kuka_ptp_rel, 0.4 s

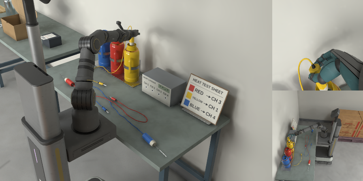R joints -47 34 -25 76 34 0 55, 648 342 344, 45 80 -39, 88 -48 1, 26, tips 13 20 104, 17 57 105, 3 58 105. Torso joints 468. Base. Camera -561 -1078 1083, 56 64 -53, 75 -66 1

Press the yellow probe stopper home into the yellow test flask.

PTP_REL {A1 0.07, A2 0.16, A3 0.16, A4 -0.02, A5 0.09, A6 -0.17, A7 -0.10}
GRIP(10.8)
